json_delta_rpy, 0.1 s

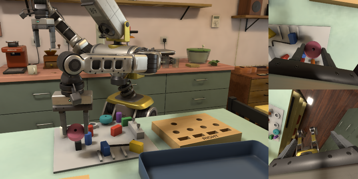R 359 -186 323, 0 0 -100, 0 -100 0, 110. L 588 267 103, -3 -3 -100, 67 -75 0, 53. Base. Camera 1003 766 408, -80 -54 -27, -56 83 1

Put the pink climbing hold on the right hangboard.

{"left": {"position": {"x": -14.9, "y": 8.8, "z": 0.3}, "rotation": {"roll": 0.7, "pitch": -1.1, "yaw": -3.8}, "grip": 0.39}}
